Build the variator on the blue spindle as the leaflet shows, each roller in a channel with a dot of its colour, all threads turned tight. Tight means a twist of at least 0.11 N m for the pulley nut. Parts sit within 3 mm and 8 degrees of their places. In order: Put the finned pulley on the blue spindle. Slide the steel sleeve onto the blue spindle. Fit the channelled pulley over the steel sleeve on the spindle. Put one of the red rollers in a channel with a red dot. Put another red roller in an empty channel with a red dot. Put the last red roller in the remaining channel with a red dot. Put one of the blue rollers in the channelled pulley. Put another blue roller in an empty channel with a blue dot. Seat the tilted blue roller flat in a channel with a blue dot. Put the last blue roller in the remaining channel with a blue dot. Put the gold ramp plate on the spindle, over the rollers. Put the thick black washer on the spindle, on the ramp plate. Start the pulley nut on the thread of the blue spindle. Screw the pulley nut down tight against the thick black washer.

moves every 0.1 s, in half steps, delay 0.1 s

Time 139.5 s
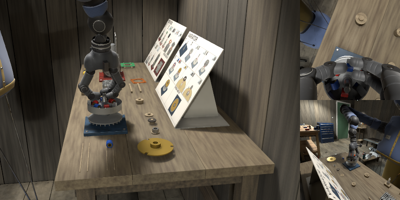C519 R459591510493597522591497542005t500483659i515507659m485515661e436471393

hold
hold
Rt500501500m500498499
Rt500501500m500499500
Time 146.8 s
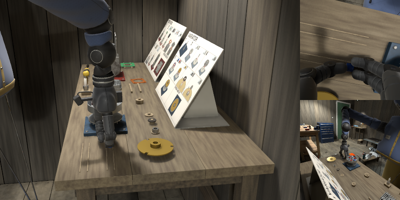C519 R467610464500600500473500596008t500482659i515510660m485515660e424474379

Rt500504500i500497500m500496500
Rt500501500i500499500m500499500
Rt500502498m500498498
Ri500500499m500497498
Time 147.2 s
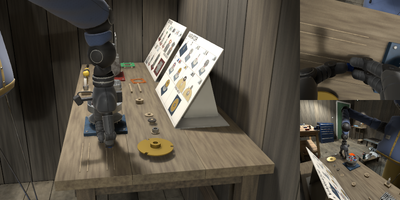C519 R467610464500600500473500596006t500483659i515508660m485515661e424474379

Rt500504498i500498499m500496498
Rt500503499
hold
hold
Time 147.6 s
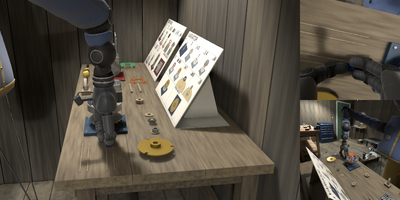C519 R467610464500600500473500596005t500484659i515507659m485516661e424474379

R499474503
R499446503e482470497
R497416502e470452497
R498402504499498498500e466446497
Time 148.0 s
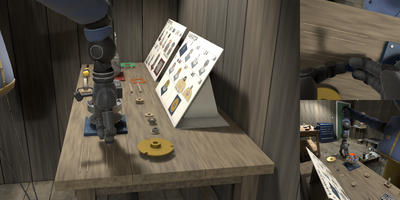C519 R468603464500600500473500596005t500484659i515506659m485516661e421468378

R500398512499482498500e469446502
R500406519497462499500e476448510
R501428530496442498500e488456519
R502452534495428496500e500464523
